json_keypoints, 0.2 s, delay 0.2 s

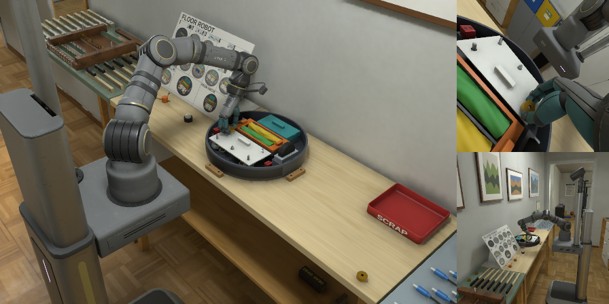R 465 69 70, 15 1 -99, -99 -9 -15, 19, tips 13 23 104, 20 54 105, 6 55 105. Base. Camera -392 -912 922, 53 61 -59, 76 -65 1
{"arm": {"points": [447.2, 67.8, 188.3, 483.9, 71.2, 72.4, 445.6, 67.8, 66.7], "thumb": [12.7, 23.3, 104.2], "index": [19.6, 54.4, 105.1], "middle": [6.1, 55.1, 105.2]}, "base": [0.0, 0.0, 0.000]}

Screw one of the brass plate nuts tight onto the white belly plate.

{"arm": {"points": [447.3, 67.2, 188.4, 484.1, 73.6, 72.6, 445.2, 66.9, 66.8], "thumb": [12.7, 22.1, 104.3], "index": [20.0, 55.0, 105.2], "middle": [5.9, 56.2, 105.4]}, "base": [0.0, 0.1, 0.000]}
